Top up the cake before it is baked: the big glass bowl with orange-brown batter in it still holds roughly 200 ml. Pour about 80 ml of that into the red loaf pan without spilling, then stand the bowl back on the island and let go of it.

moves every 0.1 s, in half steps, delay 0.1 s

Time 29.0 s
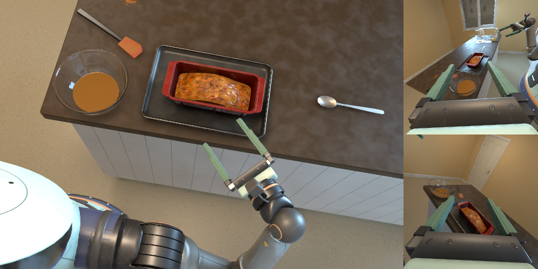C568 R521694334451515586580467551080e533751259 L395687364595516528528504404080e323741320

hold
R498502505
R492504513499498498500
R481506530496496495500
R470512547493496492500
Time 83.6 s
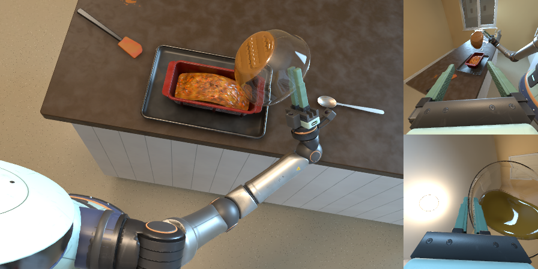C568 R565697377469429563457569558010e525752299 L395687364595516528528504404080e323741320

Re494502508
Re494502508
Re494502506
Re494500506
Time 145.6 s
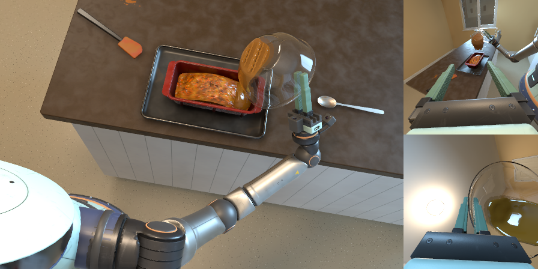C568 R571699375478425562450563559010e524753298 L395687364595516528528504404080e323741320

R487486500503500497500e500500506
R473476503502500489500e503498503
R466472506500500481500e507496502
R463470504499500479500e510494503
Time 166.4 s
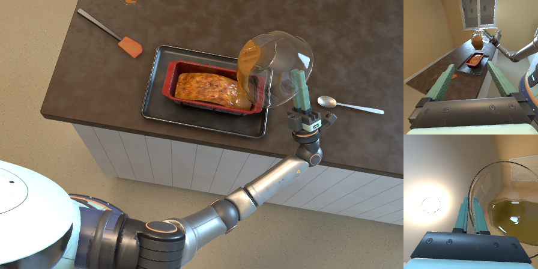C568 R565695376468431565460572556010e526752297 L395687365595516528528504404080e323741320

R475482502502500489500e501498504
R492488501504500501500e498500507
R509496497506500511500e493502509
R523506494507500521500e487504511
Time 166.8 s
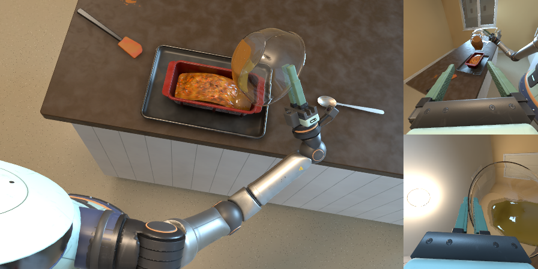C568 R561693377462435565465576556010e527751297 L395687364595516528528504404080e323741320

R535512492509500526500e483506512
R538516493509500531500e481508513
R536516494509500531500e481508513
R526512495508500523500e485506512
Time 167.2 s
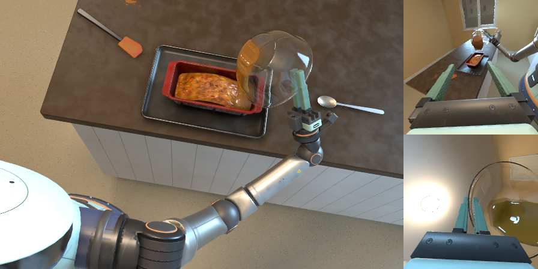C568 R569697375474427563453566558010e524753298 L395687364595516528528504404080e323741320

R515506495505500515500e489504510
R499494498503500503500e494500506
R484482502502500493500e501498504
R470472504501500485500e505496502
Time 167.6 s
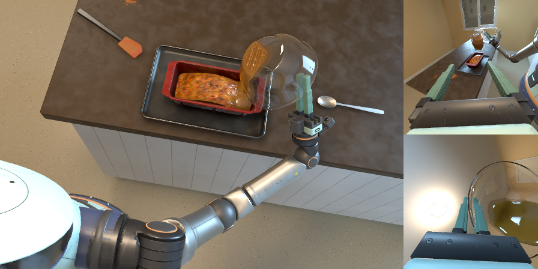C568 R571699375478426563450564558010e524753298 L395687364595516528528504404080e323741320

R460468506501500478500e507494502
R460470506500500477500e509494501
R464476506500500481500e507496502
R476482504503500490500e501498504
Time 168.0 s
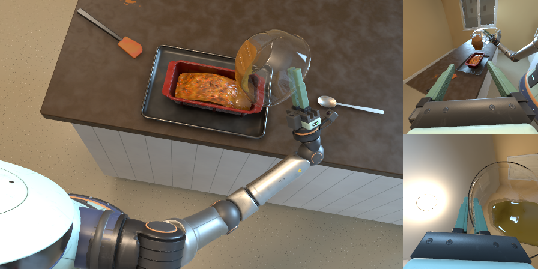C568 R563694376464433565463574556010e527751297 L395687364595516528528504404080e323742320

Re496500506
R509498497506502511500e493504509
R525504493507502519500e487506511
R535512492507500527500e483506512
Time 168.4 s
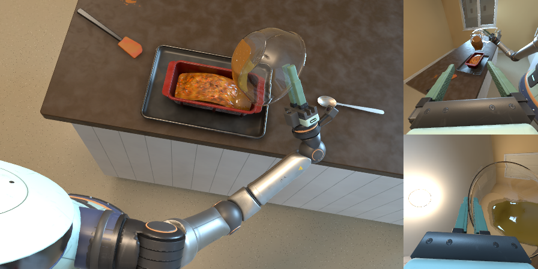C568 R563694376464433565464574556010e526752297 L395687364595516528528504404080e323741320

R537516491509498531500e481506513
R535516492509500531500e481508513
R528512494509500525500e485506512
R513504495e491502510
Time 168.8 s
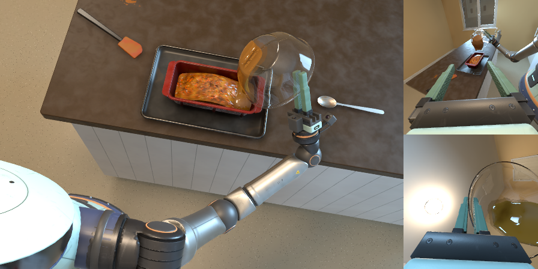C568 R570698375478425563450564559010e524753298 L395687364595516528528504404080e323741320

R497494499503500503500e496500506
R482482502502500493500e501498504
R470474504501500485500e505498502
R462470507499500479500e508496504
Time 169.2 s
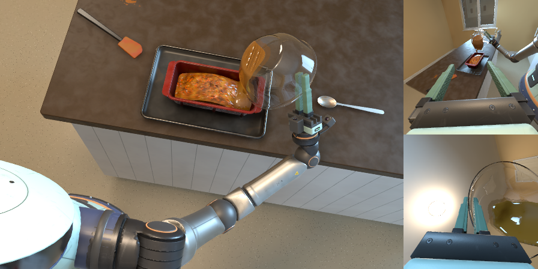C568 R569698375475427563452566558010e525752298 L395687364595516528528504404080e323741320

R460470506500502477500e509494501
R465474504502500482500e507494502
R475482502502500489500e502496506
R492490501502500499500e496500508
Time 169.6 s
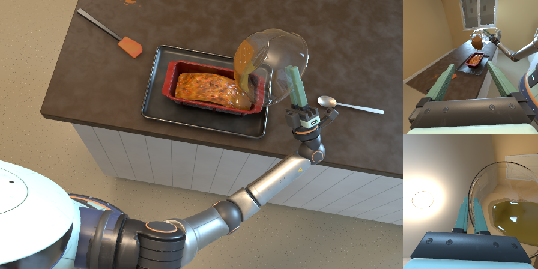C568 R561694376463434565465575556010e527751297 L395687364595516528528504404080e323741320

R509496497506500511500e493502509
R526506495507500521500e487506511
R532512493509500525500e485506512
R521506495507500519500e488504508
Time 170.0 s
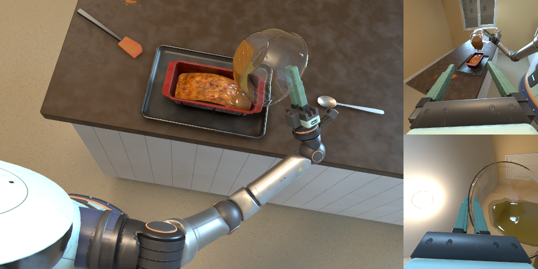C568 R565695376467431565460572557010e526752297 L395687364595516528528504404080e323741320

Re492502507
Re494502506
Re494502508
Re494502508
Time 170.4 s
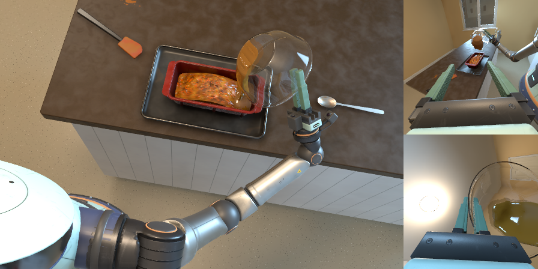C568 R566696376470429564457570557010e526752297 L395687364595516528528504404080e323741320

Re494502506
Re494500506
R494492500504500501500e496500506
R486488503502500495500e499500504
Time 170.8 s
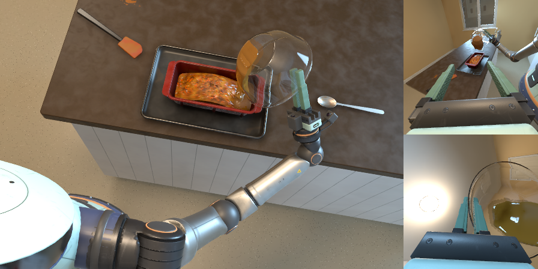C568 R566696376470429564457570557010e526752297 L395687364595516528528504404080e323741320

R470480504502500487500e503498503
R458474506499500479500e507496502
R448474510499500473500e509494501
R444476509498500471500e511492500
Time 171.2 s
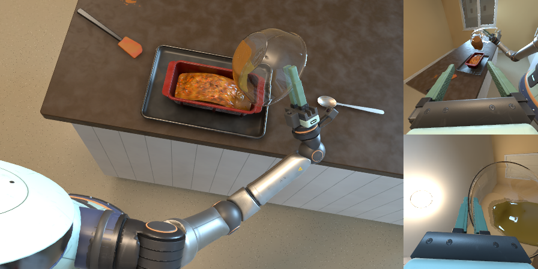C568 R559693377459437566469578555010e528751296 L395687364595516528528504404080e323742320

R442478510498500471500e510492499
R442482510498502469500e513492500
R446486510498502469500e511492502
R446490510498500469500e516488503
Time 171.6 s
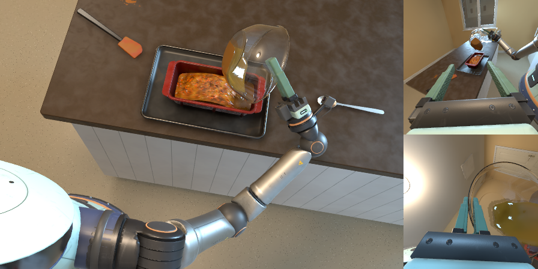C568 R547690380445453569491586550010e531749295 L395687364595516528528504404080e323741320

R448492510499500468500e516486503
R449496512499500468500e516484503
R451498511498500469500e516484503
R452500508498500469500e516484503
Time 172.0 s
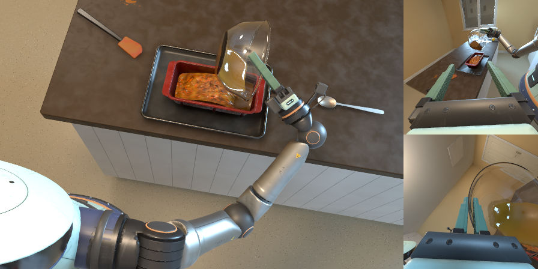C568 R536690383435472571513588546009e536745294 L395687364595516528528504404080e323741320

R454502508498502469500e516484503
R455504510498502469500e517482505
R455508512498500469500e515480507
R457512511499500466500e515478507
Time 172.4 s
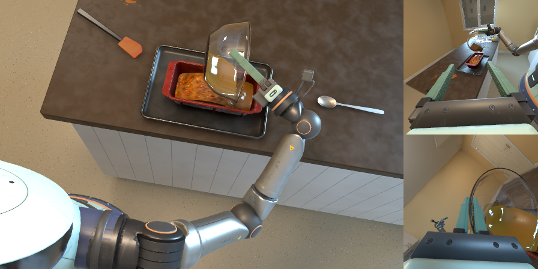C568 R526692385431494572536584541008e540741294 L395687364595516528528504404080e323741320

R458510508498500469500e515478507
R458510508498502469500e516476509
R458508508498502469500e515472514
R460508508498500469500e514470516
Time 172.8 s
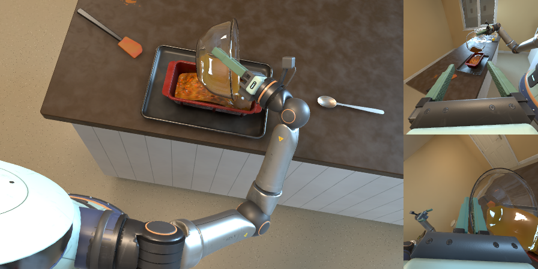C568 R517695387433515573557574537008e544736295 L395687364595516528528504404080e323741320

R466506506499500473500e510472518
R473504503499500479500e507478514
R481502500501500485500e505482513
R489500500502500489500e503488509
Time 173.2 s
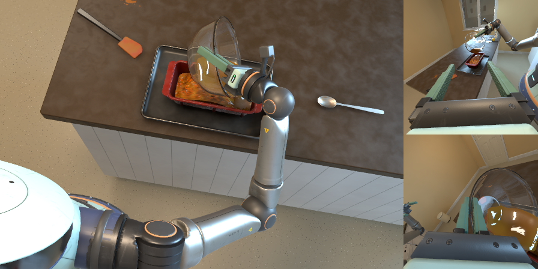C568 R510697389437530572570563535008e546732297 L395687364595516528528504404080e323741320

R496498499e501492508
R497496499501500497500e500494506
Re499494504
R499496498503500497500
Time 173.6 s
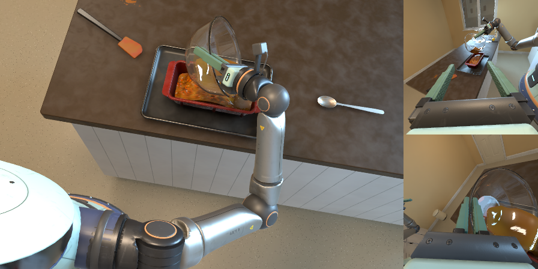C568 R509698389438533571572561534008e546731298 L395687364595516528528504404080e323741320

hold
hold
hold
hold
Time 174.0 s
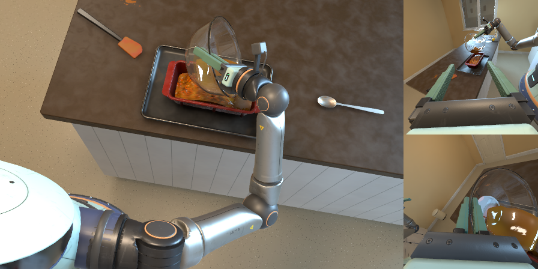C568 R509698389438533571572560534008e546731298 L395687364595516528528504404080e323741320

hold
hold
hold
hold
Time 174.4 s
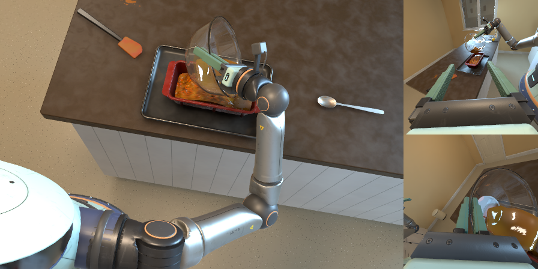C568 R509698389438533571572560534008e546731298 L395687364595516528528504404080e323741320

hold
hold
hold
hold
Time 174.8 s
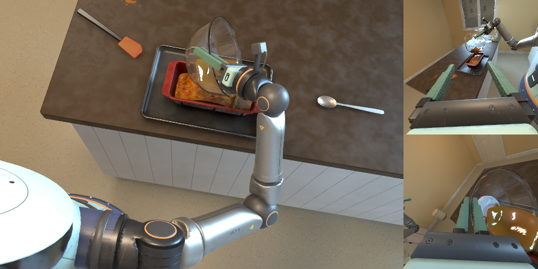C568 R509698389438533571572560534008e546731298 L395687364595516528528504404080e323741320

hold
hold
hold
hold
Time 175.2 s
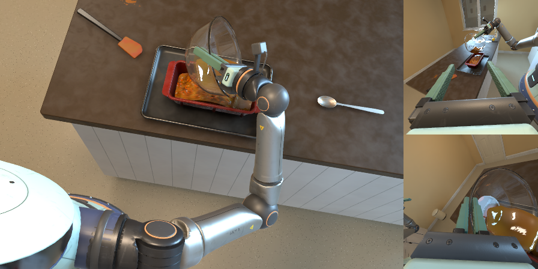C568 R509698389438533571572560534008e546731298 L395687364595516528528504404080e323741320

hold
hold
hold
hold
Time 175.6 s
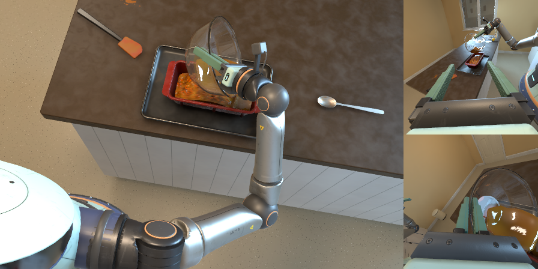C568 R509698389438533571572560534008e546731298 L395687364595516528528504404080e323741320

R497496499502500495500
R496498499501500491500
R490500501500502483500
R485502501500502477500
